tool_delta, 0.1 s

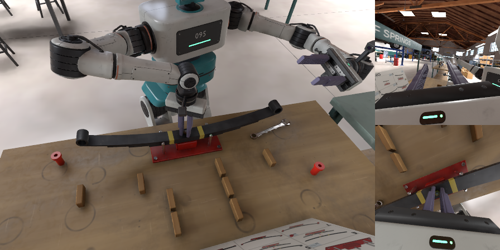R 11 654 536, 0 100 0, -96 0 28, 16. L 344 351 514, -88 -25 -41, -34 -27 90, 62. Base. Camera 743, 2 75 66, 100 -3 0

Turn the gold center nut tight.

R499502500500500521484 L500500500 B500500500
